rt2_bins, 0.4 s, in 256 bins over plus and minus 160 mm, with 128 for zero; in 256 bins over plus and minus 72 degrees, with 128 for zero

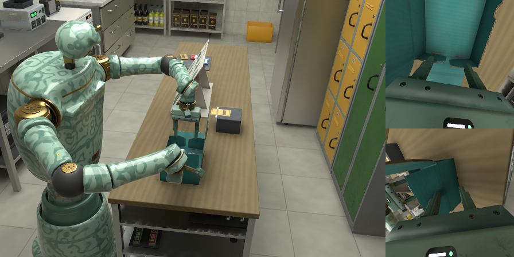R 551 -132 78, -3 66 -75, 6 -75 -66, 44. L 514 121 74, 1 -7 -100, -100 -2 -1, 75. Base. Camera 776 -1086 858, -16 84 -52, 98 21 4

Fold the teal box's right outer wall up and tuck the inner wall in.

0 128 153 116 109 109 118 146 128 128 128 128 128 128 79 128 128 128
